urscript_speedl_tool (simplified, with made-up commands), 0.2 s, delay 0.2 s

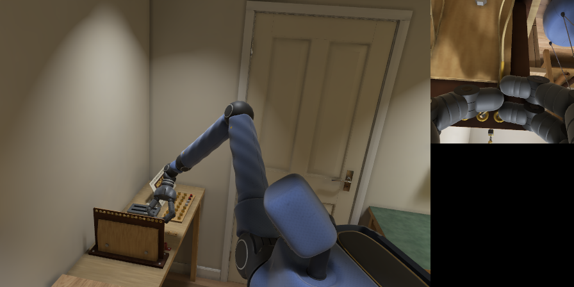R -207 868 1290, -13 70 -70, 98 0 -17, 0, tips 0 -10 159, 15 7 160, -15 7 160. Base. Camera 1073, 2 33 94, 100 -7 0

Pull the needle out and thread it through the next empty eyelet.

speedl(in_tool([-0.002, 0.002, 0.005, -0.01, -0.04, 0.00]), a=5)
rq_move(255)
set_thumb([0.000, 0.000, 0.000])
set_index([0.000, 0.000, 0.000])
set_middle([0.000, -0.005, -0.002])
set_base([0.000, 0.000, 0.00])
